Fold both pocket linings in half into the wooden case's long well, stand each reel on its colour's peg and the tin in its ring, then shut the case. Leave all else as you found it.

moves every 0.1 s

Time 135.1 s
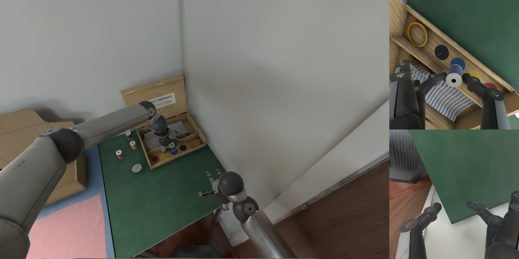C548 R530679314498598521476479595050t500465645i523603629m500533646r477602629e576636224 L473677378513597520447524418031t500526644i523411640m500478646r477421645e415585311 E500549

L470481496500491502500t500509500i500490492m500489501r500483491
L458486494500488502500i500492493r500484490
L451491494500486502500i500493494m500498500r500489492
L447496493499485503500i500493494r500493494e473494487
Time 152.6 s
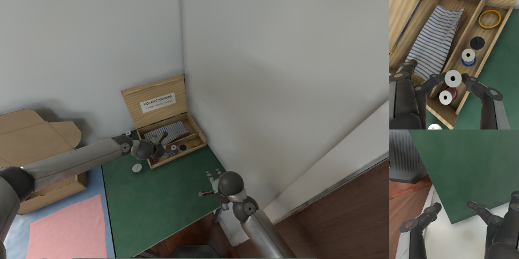C548 R530679314498598521476479595050t500465645i523603629m500533646r477602629e576636224 L462677372513582556575529440023t500522644i523423645m500482645r477411640e390596289 E500549

L502501501
L502502500
L501503499
L500503499
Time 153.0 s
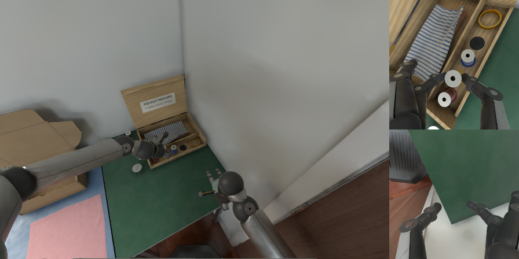C548 R530679314498598521476479595050t500465645i523603629m500533646r477602629e576636224 L463679373513582556575529440023t500522644i523423645m500482645r477411640e391596289 E500549

L500504499
L501504499
L501505499
L500504499
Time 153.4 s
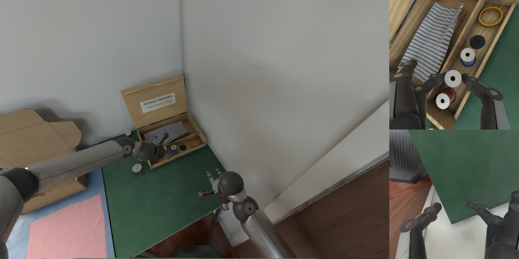C548 R530679314498598521476479595050t500465645i523603629m500533646r477602629e576636224 L463681373514582556575529440023t500522644i523423645m500482645r477411640e392597289 E500549

L500505499
L500504499
L500504499
L500504499
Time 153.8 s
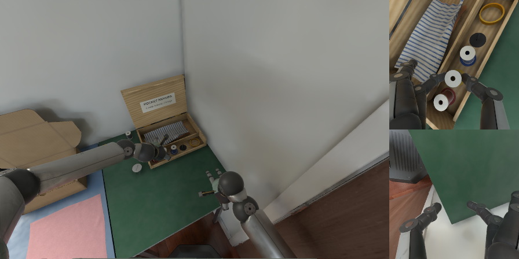C548 R530679314498598521476479595050t500465645i523603629m500533646r477602629e576636224 L463683373514582556575529440023t500522644i523423645m500482645r477411640e392598289 E500549

L500505500
L501505500
L500504499
L500504499
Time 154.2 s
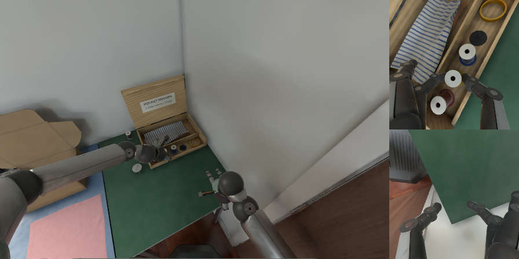C548 R530679314498598521476479595050t500465645i523603629m500533646r477602629e576636224 L463686373514582556575529440023t500522644i523423645m500482645r477411640e393599289 E500549

L500503499
hold
hold
Lt500489496m500516494
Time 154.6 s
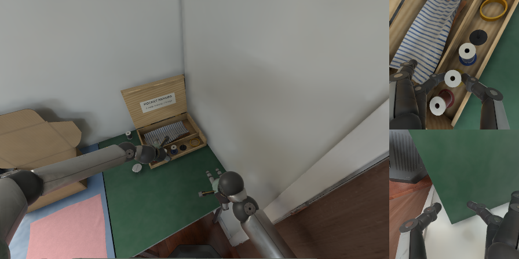C548 R530679314498598521476479595050t500465645i523603629m500533646r477602629e576636224 L463686373514582556575529440023t500522644i523423645m500481645r477411640e393599289 E500549

L500500499t500501500m500501500
L500499499m500499500
L500497499t500501500
L500492499t500501500
